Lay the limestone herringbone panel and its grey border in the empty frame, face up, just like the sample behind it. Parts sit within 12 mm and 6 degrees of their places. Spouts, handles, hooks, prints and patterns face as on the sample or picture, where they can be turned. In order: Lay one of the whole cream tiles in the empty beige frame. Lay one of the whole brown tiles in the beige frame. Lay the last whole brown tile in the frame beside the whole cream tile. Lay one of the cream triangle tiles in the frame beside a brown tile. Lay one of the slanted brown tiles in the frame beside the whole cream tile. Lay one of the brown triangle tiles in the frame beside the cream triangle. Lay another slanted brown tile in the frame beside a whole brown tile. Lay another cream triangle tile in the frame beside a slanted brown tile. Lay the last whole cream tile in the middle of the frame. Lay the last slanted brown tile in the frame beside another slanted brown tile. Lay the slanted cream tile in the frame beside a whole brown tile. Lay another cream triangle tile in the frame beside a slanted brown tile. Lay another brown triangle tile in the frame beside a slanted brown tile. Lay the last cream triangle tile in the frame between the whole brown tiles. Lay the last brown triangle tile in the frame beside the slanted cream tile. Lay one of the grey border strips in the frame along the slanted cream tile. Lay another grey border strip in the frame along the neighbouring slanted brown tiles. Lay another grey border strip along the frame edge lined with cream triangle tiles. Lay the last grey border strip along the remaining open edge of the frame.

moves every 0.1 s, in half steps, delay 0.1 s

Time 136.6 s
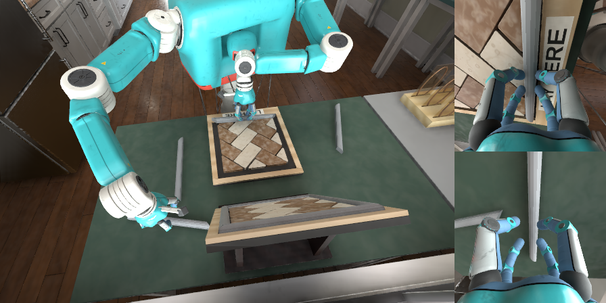C554 R446643299502599513421510439041t500470623i524500622m500524622r476500622e410575354 L508646402501599485421510560028t500520622i520500622m500479622r480500623e580591417

Rt500501500i501500500m500499500r501500500 Lt500504501i504500502r496500501
Rt500500501i504500502m500504502r496500502 Lt500502500i502500500
Ri503500501m500503501r497500501 Lt500499500i500500499m500499500r499500500
L501492502t500499500i499500500r501500500
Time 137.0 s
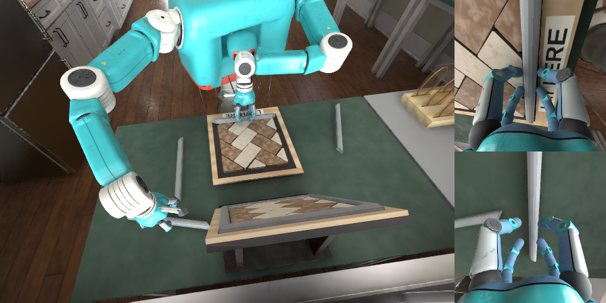C554 R446643299502599514421510439040t500472623i525500622m500525622r475500623e410575354 L508647402501599486421510560035t500525623i525500624m500476623r476500623e579591417

L501486502
L504482500500498500500
L515482499501494502500t500504500i504500500m500496500r496500500
L541482497503484501500
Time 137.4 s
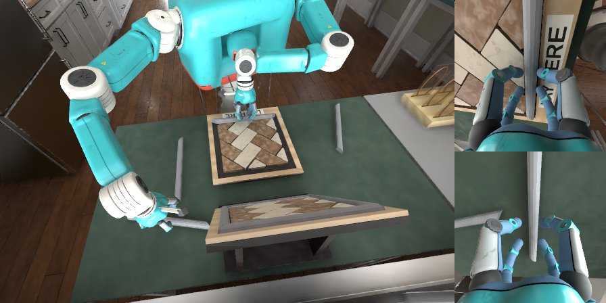C554 R446643299502599513421510440042t500472623i528500623m500528623r472500623e410575354 L509645402501599486420510559035t500524623i524500624m500476623r476500623e580590417

L569482494507474501500m500497500
L597478488510464502500
L621478485510458502500
L631478484509454504500
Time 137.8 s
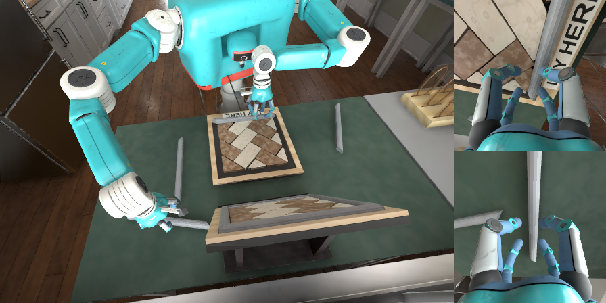C554 R446643299502599514421510440042t500472623i528500623m500528623r472500623e410575354 L527640400502600492409505540042t500528623i528500623m500473623r472500623e593588420

L633482483510452506500
L633488483510452506500e590500570
L636496484510452506500
L636504484510452506500
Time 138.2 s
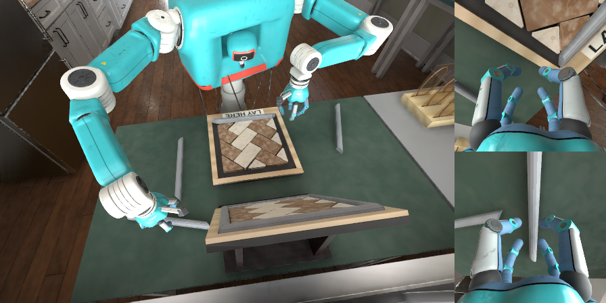C554 R446643299502599514421510440042t500472623i528500623m500528623r472500623e410575354 L552638397500600498400500510042t500528623i528500623m500472623r472500623e615587434

L633512483508450507500
L631516484506452508500
L628514486506454508500
L609510489504462507500
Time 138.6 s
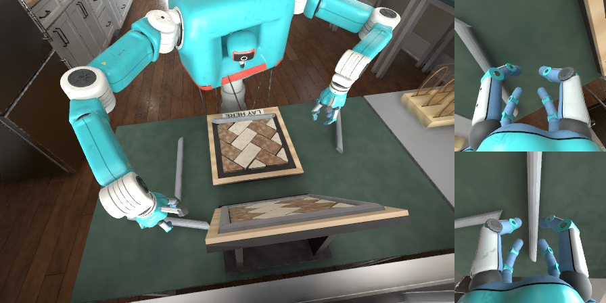C554 R446643299502599514421510439042t500472623i528500623m500528623r472500623e410575354 L586641393492600504405493469042t500528623i528500623m500472623r472500623e628587450

L582504489503470505500
L549500495501482502500
L524498499500492500500
L509498500500496500500
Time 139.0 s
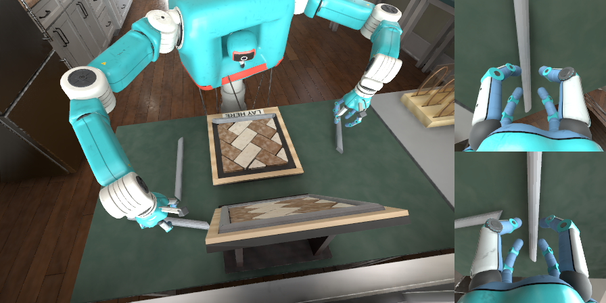C554 R446643299502599514421510439042t500472623i528500623m500528623r472500623e410575354 L601642392487599504413491451042t500528623i528500623m500472623r472500623e632587458

hold
L498496501
hold
hold
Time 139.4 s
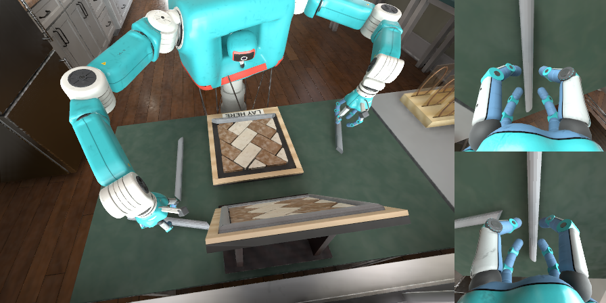C554 R446643299502599514421510439042t500472623i528500623m500528623r472500623e410575354 L602642391487599504414491450042t500528623i528500623m500472623r472500623e632587458

hold
R502500499
R504506500
R504514500499498498500
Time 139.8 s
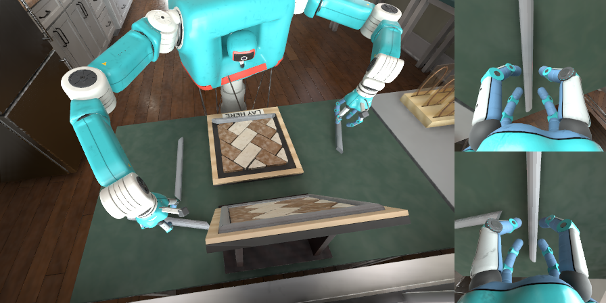C554 R447643299502599514421510439042t500472623i528500623m500528623r472500623e410575354 L602642391487599504414491450042t500528623i528500623m500472623r472500623e632587458

R503520501
R503524501
R501526502
R500520500
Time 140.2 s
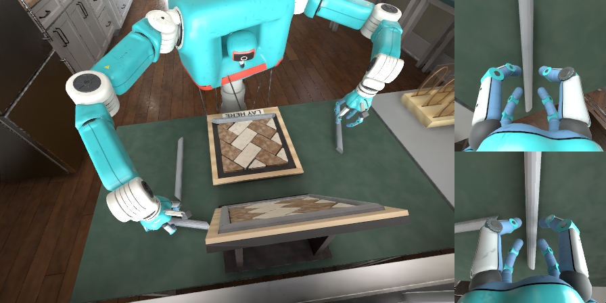C554 R448648299503599513422510439042t500472623i528500623m500528623r472500623e411577353 L602642391487599504414491450042t500528623i528500623m500472623r472500623e632587458

R498512501t500505500i496500500m500496500r505500500
R499504503t500513500i488500500m500488500r512500500
Ri488500500m500488500r513500500
Rt500511500i487500500m500487500r512500500
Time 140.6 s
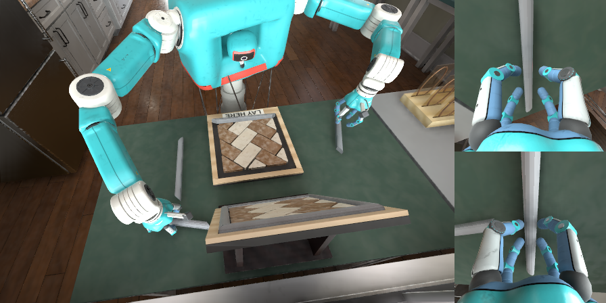C554 R448651299503599513422510439029t500480624i522500624m500522624r478500624e412579353 L602642391487599504414491450042t500528623i528500623m500472623r472500623e632587458

Rt500503498i495500497m500495497r505500497
Rt500505496i492500495m500492495r508500495
Rm500492494
Rm500492496r507500496
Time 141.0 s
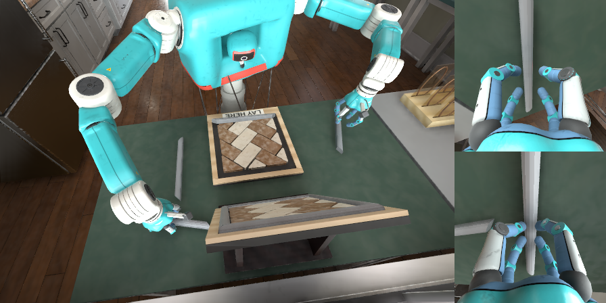C554 R448651299503599513422510439024t500482623i520500623m500520623r481500623e412579353 L602642391487599504414491450042t500528623i528500623m500472623r472500623e632587458

Rt500505497i491500496m500491496r508500496
R500486500t500506497i490500495m500490495r510500495
R500476500t500507497i489500495m500488495r512500495
R501468502t500508497i487500494m500487494r513500494
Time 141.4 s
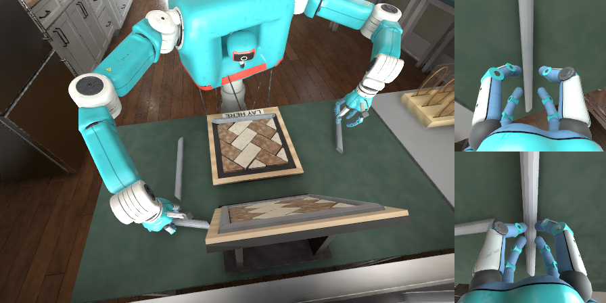C554 R448650299503599513422510439023t500483622i519500623m500520623r481500623e412579353 L602642391487599504414491450042t500528623i528500623m500472623r472500623e632587458

R499464503t500508496i486500493m500486493r514500493
R497466508500504500500t500509495i485500492m500484492r515500492
R497470520500508500500r516500492
R498474548500520500500
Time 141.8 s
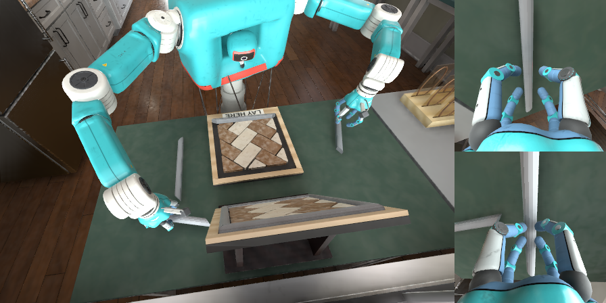C554 R448645299503599513421510440023t500483622i519500623m500520623r481500623e410576354 L602642391487599504414491450042t500528623i528500623m500472623r472500623e632587458

R498476580500534500500
R508478606500548500500
R521478620500558500500
R537482625502562499500e454462537
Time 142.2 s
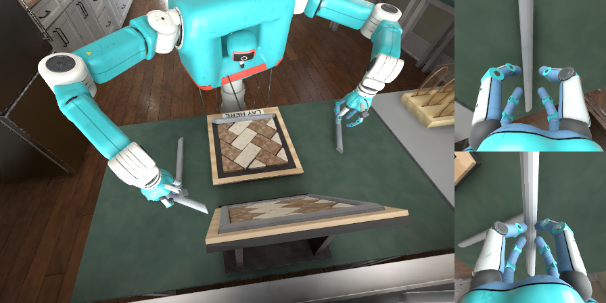C554 R448640315506599512409510460023t500483622i519500623m500520623r481500623e397569361 L602642391487599504414491450042t500528623i528500623m500472623r472500623e632587458

R552486622502564499500
R564494615502564499500
R572502609502564499500
R580510603502564499500
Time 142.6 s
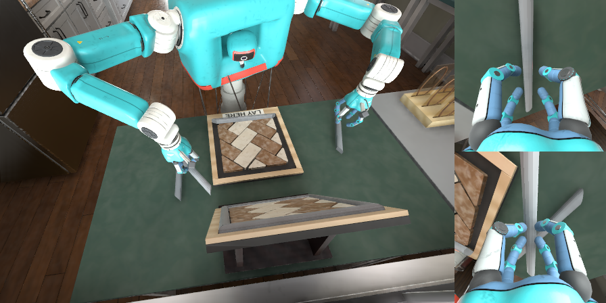C554 R461638344512599508401511512023t500483622i519500623m500520623r481500623e390563366 L602642391487599504414491450042t500528623i528500623m500472623r472500623e632587458

R584512596502562499500
R574508583502556499500
R562504567500546500500e551526464
R540500542500530500500e539516475
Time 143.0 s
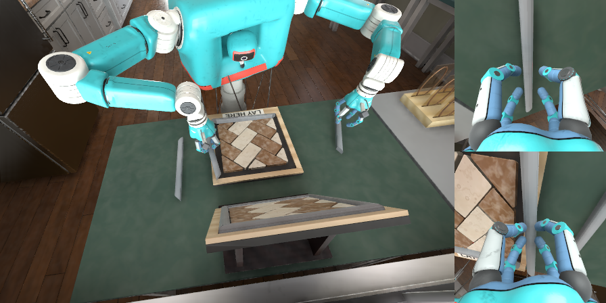C554 R477641364515599503416511552023t500483622i519500623m500520623r481500623e398569360 L602642391487599504414491450042t500528623i528500623m500472623r472500623e632587458

R520498521502514499500e523506488
R506498508502506499500
hold
hold
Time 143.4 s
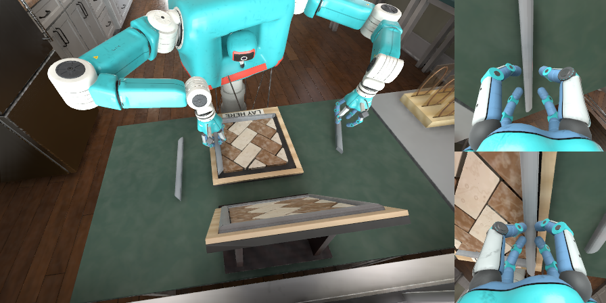C554 R482641368515599502422511561023t500483622i519500623m500520623r481500623e404571357 L602642391487599504414491450042t500528623i528500623m500472623r472500623e632587458

hold
hold
R496500502498500501500 L500502504
R496506500496500500500 L499506507
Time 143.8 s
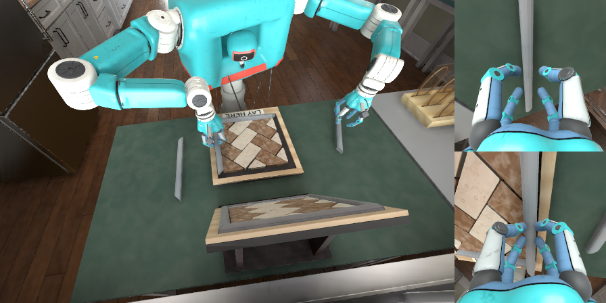C554 R482641368515599502422511561023t500483622i519500623m500520623r481500623e403571357 L602642391487599504414491450042t500528623i528500623m500472623r472500623e632587458

R496510500 L500514509
R498510501 L499522507
R498510501 L500526504
R498510501 L499526503
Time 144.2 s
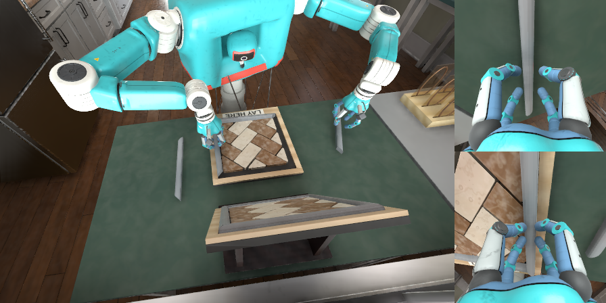C554 R481644368516599501421512561023t500483622i519500623m500520623r481500623e403572357 L602646393487599504414491450042t500528623i528500623m500472623r472500623e632588459

R501506502 L499520503
R504502503 L499514503t500495500i495500500m500504500r505500500
Lt500488500i487500500m500512500r513500500
L498500501t500488500m500512500
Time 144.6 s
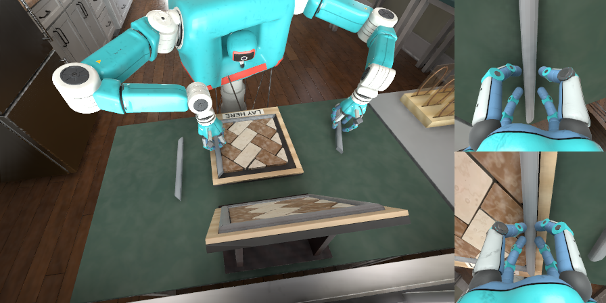C554 R481646368515599501421512561023t500483622i519500623m500520623r481500623e404574356 L602651393487599504414491450038t500525623i526500623m500474623r474500624e632591459

Lt500488500i487500500m500513500r513500500
Lt500498498i495500497m500504497r504500497
Lt500494495i489500493m500510493r510500493
Lt500490492i483500489m500515490r516500489
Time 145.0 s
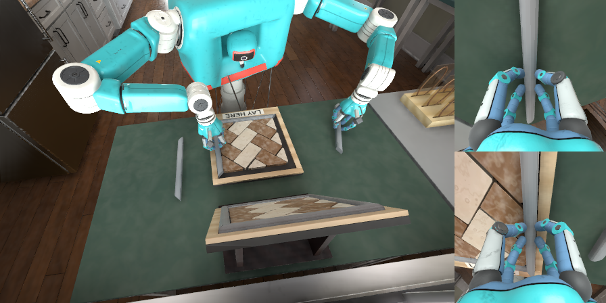C554 R481646368515599501421512561023t500483622i519500623m500520623r481500623e404574356 L602651393487599504414491450026t500519624i520500625m500480624r480500625e632591459

Lt500490494i484500491r515500491
R500498500 Li485500492m500514493r514500493
R500502500
R499504503
